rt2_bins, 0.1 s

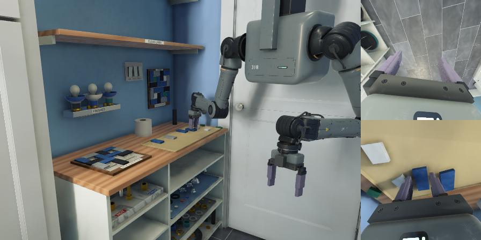R -88 -720 36, 4 -15 -99, 97 23 0, 45. L 267 218 55, 9 5 -99, 2 100 5, 94. Base. Camera 1032 674 465, -57 -79 -21, -81 59 0

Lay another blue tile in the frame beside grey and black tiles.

0 128 127 125 128 128 128 133 128 128 128 128 128 128 0 128 128 128
